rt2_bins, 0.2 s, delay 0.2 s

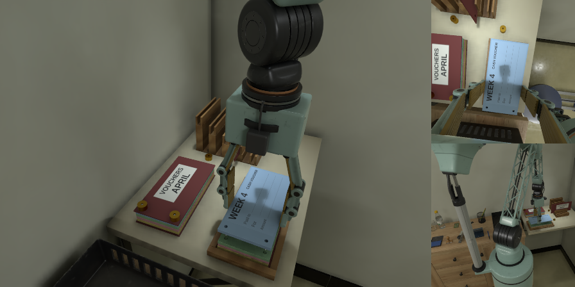R 504 -340 84, 0 0 -100, -100 0 0, 104. Camera 423 61 510, 33 -76 -57, -92 -40 1

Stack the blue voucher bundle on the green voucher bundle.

0 128 128 128 128 128 128 113
